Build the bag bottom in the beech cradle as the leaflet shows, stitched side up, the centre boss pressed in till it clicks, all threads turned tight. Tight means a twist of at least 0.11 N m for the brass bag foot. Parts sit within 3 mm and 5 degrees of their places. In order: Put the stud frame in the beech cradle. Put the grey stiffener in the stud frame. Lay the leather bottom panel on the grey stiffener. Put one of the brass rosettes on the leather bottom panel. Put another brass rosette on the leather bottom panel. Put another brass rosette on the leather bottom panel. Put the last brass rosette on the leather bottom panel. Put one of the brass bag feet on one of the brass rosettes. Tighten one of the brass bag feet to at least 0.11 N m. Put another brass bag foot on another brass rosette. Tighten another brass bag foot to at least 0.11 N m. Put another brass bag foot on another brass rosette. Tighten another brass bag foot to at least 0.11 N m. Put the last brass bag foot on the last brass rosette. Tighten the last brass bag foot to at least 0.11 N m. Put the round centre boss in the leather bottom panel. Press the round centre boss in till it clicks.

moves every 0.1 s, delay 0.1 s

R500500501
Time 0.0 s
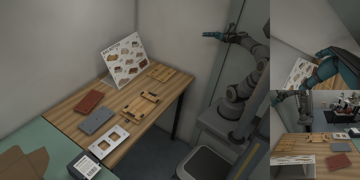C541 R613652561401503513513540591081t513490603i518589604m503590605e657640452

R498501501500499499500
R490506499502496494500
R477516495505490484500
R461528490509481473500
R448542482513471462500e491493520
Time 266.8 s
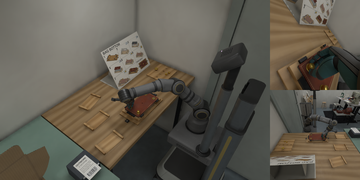C541 R494740486500600500534500594010t509529604i521553606m505549604e561697486

R499499501499453500500t501497500i500503500m500503500
R500499501500444501500t501497500m500503500
R501499500500441500500
R501499500500441500500t500499500m500501499
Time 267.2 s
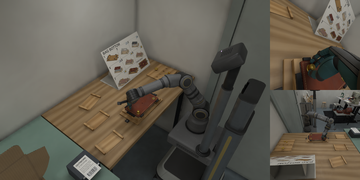C541 R494740486500600499493501600016t510526604i521556606m504552604e571689489

R501499500500445500500
R501500501500460501500m500499500
hold
Rt500501500
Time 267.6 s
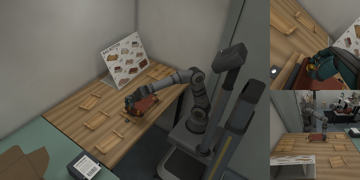C541 R494740486500600500434500575018t510525604i521556606m504553604e587681489

hold
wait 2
R500499501500501500500t502502501i499493500m501503501
R500499500500502500500
R500499500500504500500t502503501i499493500
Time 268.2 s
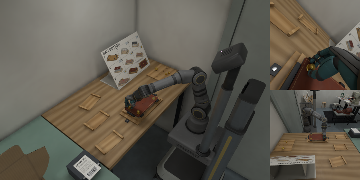C541 R494740486500600500431500572016t510526604i521555606m505553604e589680489

R500500501500506500500t501504500i499498499
R500500501500509500500t501501500i499496499
R501500501500513500500t502509497i499493498m500496499
R500500501500524500500t502515495i498489497m500493498
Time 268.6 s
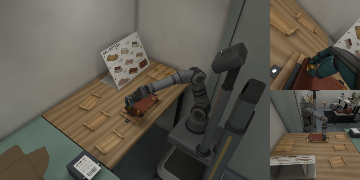C541 R494740486500600500436500576014t512527605i520552606m505555605e588681489

R500500501500536500500t502510497i498492498m500496499
R500500501500543500500i498492497
R501500501500546500500t503512496i498492497m500496498e457523500
R501500501500545499500t503514495m499495498
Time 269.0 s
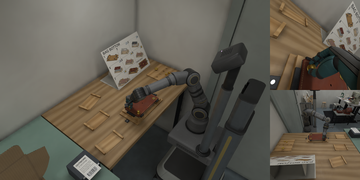C541 R494740486500600499465501593010t511529604i520549606m506554605e579684490

R501500502500545499500m499494498
R501499502501545499500
R502500502501543499500t506514495m500493497
R502500501501531499500t508516494i498493498m500492497
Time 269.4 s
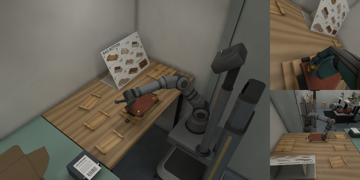C541 R494740486500600499515501599008t508530604i520547605m505554605e566693488

Rt510518493i498493497m500491496
R503499501500507500500t511519492
Rm499490495
Rt506520492i498494498m499489495
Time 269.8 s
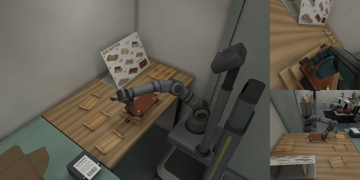C541 R493741486500600500541500591007t511530604i520545604m505554604e559699486

hold
R504499500500498500500t501510497i499497499m500494498
R505499500500496500500t499500500i500501500m501500500
R505499499499492500500t500499500m500501500
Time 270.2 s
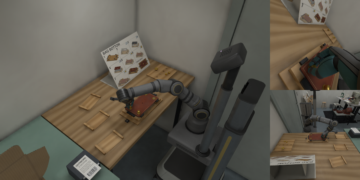C541 R493741486500600500541500591007t513530604i520545604m505554604e559699486

R505499499499485499500t500499500i500502500m500502500
R504499499499473499500t500499499i500503500m500502500
R504498500500459500500t500498499i500504500m500503500
R503498500500448500500m500501500
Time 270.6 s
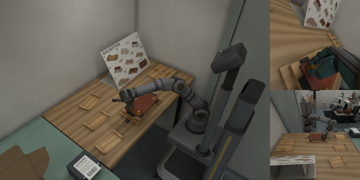C541 R494741486500600500523500597012t513528604i521548605m505556604e563695487

R503498500500442500500t500498500m500499500
R502499500500440500500t499499500i499500499m500497500
R502499500500440500500
R501499500500450500500t500501500
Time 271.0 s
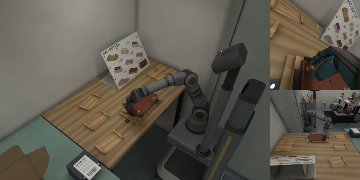C541 R494740486500600499462501592015t513526604i520551604m505555604e578685489

R501499500500468501500t500501500
R501500500500484501500i500498500
Ri500497500
hold
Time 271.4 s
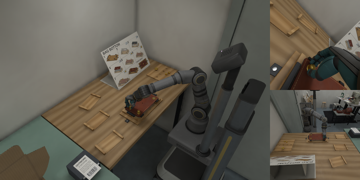C541 R494740486500600500432500573014t513526604i520552604m505554604e589681488

hold
R500499501500501500500t500500501i500501500m500499501
R500499501500502500500t500502501i500502501m500497501
R500500501500504500500t500503501m500496501
R500500501500505500500t500504500m500499500
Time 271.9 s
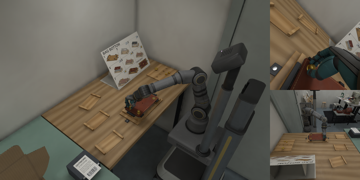C541 R494740486500600500432500573014t513526604i520552605m505554605e589680488

R500500501500509500500t500504498i499498499m500498498
R500500501500513500500t501511496i499494498m500494497
R500500501500525499500t502515494i499492497m500492496
R500499501500536500500t501512496i499494498m499493497
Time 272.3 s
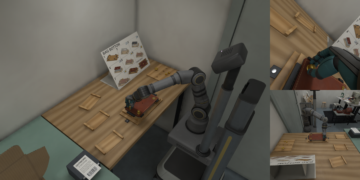C541 R494740486500600500438500579012t513528604i520552605m505553605e587681488

R501500501500543500500t501513495m499493497
R501499501500545500500t502513496
R501499501500545499500m500492497
R501499501500545499500
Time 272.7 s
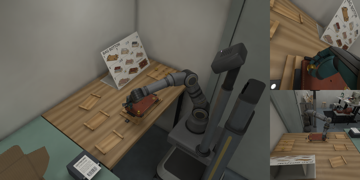C541 R494740486500600499477501597010t511529604i520550605m505553605e576686489

R501500501501545499500
R502500501501543500500t506512496
R502500501501531500500t508514495i499495498m499491496
Rt509516494i498494498m499490496
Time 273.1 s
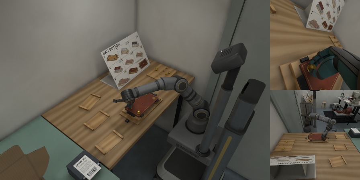C541 R494740486500600500527501596009t508530603i520550604m506553605e564695486

Rt510518493i498492497m499489495
Ri498490497
Rt508519493i497488496m500493497
hold
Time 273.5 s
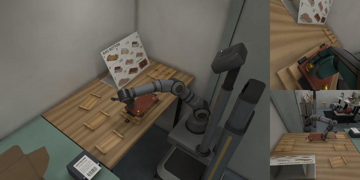C541 R494740486500600500541500591007t511531603i521552605m505549604e561698485

Rt504509497i498494498m500497499
R499499501499498500500t500499500i501499500m499500500
R499499501499493500500t500499500i501500500m500501500e503497505
R500499501500486500500t500498500i500501500m500502500
R500499501500474500500t501498500i500502500m500502500
R500499501500459500500t501498500i500502500m500503500
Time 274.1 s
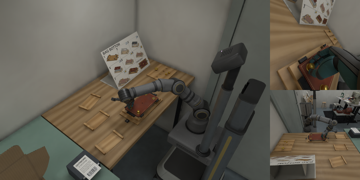C541 R494740486500600500535500594011t510529604i521554606m505550604e562697486

R500499501499449500500t500498500
R501499501500446500500i500500499
R501499501500447500500m500500499
R501499500500448500500
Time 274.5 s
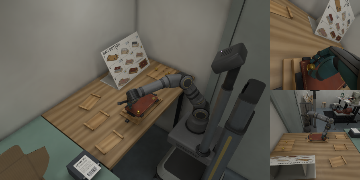C541 R494740486500600499485501599016t510526604i521555605m505553604e574688489

R501499500500449501500
R501499500500449501500
R500499501500458501500m501499500
R499499501500473501500
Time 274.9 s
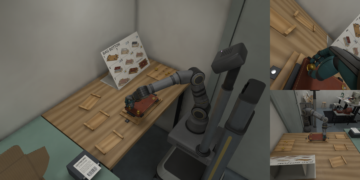C541 R494740486501600500433501574016t510526604i521555605m505554604e589681488

R499499501
hold
hold
hold
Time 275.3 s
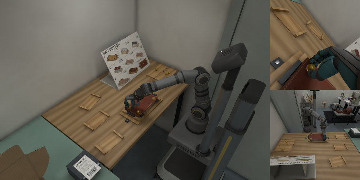C541 R494740486500600500417500556016t510526604i521555605m506554604e594679487

R500500500500501500500t503501501i499499501m500502501
R500500500500502500500t503503501i499497501
R500500501500504500500i499496500
R500499501500506500500t501505500i499494500
R500499501499509500500t500501500i500494500
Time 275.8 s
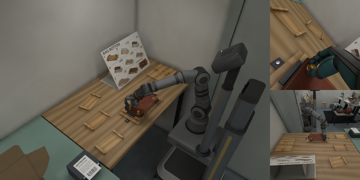C541 R494740486500600500418500558014t513528605i520552606m506555605e593679487

R500499501499513500500t500504499i500498500m500499500
R500500501500524500500t501511496i499496498m499496499
R501500501500536499500t502518493i498493496m499493497
R500500501500543499500t503519492i498491496m499492497e462514509
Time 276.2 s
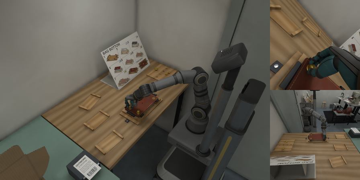C541 R494740486500600499428500569011t512529605i521551606m506555605e590680488

R500500502500544500500t503515495i498492497m500493498
R500499502501544500500t505513496
R501499502501543500500t507514495m500492497
R502500503501544499500t507517493m500491496
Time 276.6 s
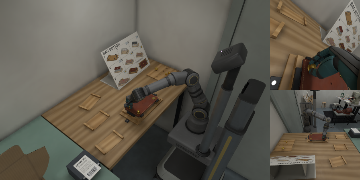C541 R494740485500600499468501595009t509531604i520549605m505555605e578685490

R503500503500544499500t506519492i499495498m499490496
R503500503500544499500t506520491m499489495
R504500502500541499500
R504500502501530499500
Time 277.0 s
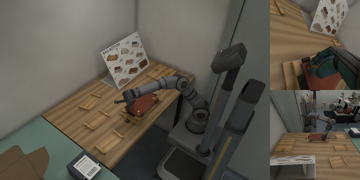C541 R493740485500600499516501599007t512531604i520546604m505555605e566693487

hold
hold
Rt500518493m499489496
hold
